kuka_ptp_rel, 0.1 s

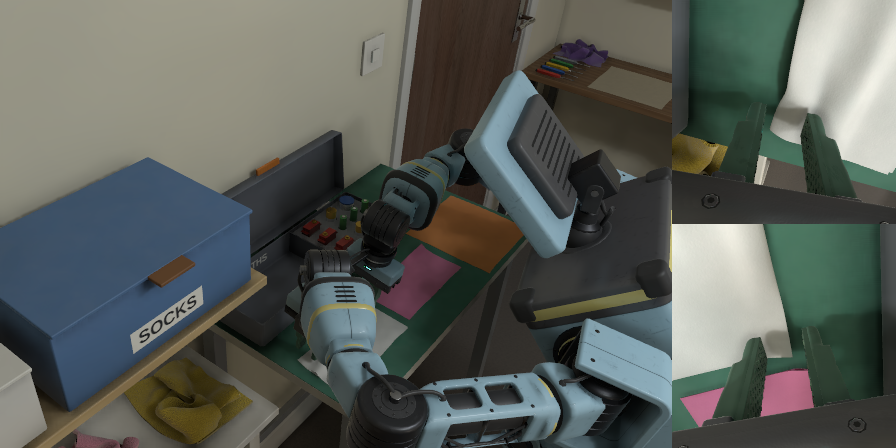R joints 138 4 -95 86 93 -88 5, 525 45 29, 14 -4 -99, 96 -23 15, 28. L joints 136 45 -94 102 91 -85 -48, 569 220 28, 14 -4 -99, -96 24 -15, 28. Torso joints 245. Base. Camera 215 1043 966, 29 -76 -59, -92 -40 6

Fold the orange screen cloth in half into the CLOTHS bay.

R: PTP_REL {A1 0.10, A2 -0.03, A3 0.13, A4 -0.32, A5 0.10, A6 -0.16, A7 -0.29}
R: GRIP(31.1)
L: PTP_REL {A1 0.09, A2 -0.23, A3 0.12, A4 -0.45, A5 0.13, A6 -0.18, A7 -0.22}
L: GRIP(31.1)
